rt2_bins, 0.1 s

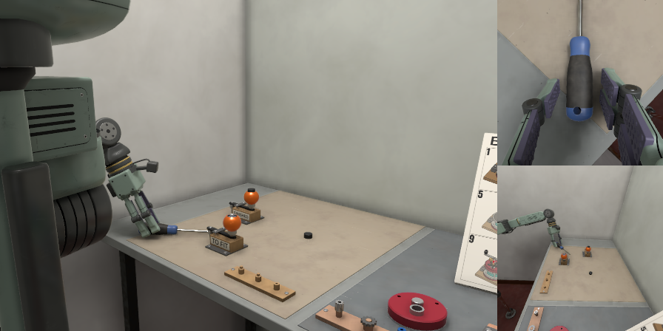R 646 247 29, 22 -36 -91, -85 -52 0, 47. Camera -93 -492 409, 83 51 -22, 52 -85 0

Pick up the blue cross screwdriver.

0 128 128 128 128 128 128 208
